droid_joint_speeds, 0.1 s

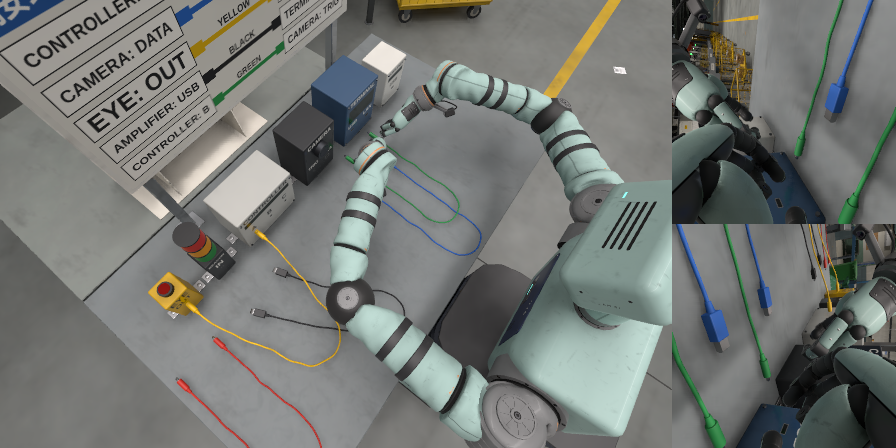R joints 61 67 -31 95 112 -68 -49, 623 -244 77, 57 -1 -82, 3 100 0, 14, tips 14 20 90, 15 58 91, 5 36 62. L joints 96 23 -64 73 83 -57 -15, 622 -134 75, 57 -2 -82, 4 100 0, 15, tips 14 -20 90, 14 -58 92, 5 -37 62. Torso joints 165. Base. Camera 377 329 821, 22 -32 -92, -79 -61 2

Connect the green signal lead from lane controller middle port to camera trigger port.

[-0.05, -0.29, -0.05, -0.40, -0.12, 0.09, -0.36, 0.82, 0.000, 0.000, 0.000, 0.000, 0.000, 0.000, 0.000, 0.000, 0.000, -0.15, -0.25, 0.01, -0.57, 0.02, 0.28, -0.57, 0.81, 0.000, 0.000, 0.000, 0.000, 0.000, 0.000, 0.000, 0.000, 0.000, 0.000, 0.000, 0.000, 0.00]
